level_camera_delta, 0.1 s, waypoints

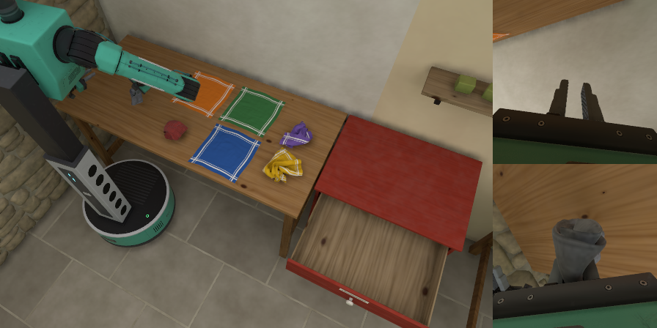R -643 1434 1360, -44 84 31, 68 54 -50, 17. L -903 1394 1456, 61 13 78, -69 -40 60, 20. Base. Camera 2385, -3 85 52, 100 4 0

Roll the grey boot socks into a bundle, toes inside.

R508505489499500499498 L500500501500500500500 B500501500
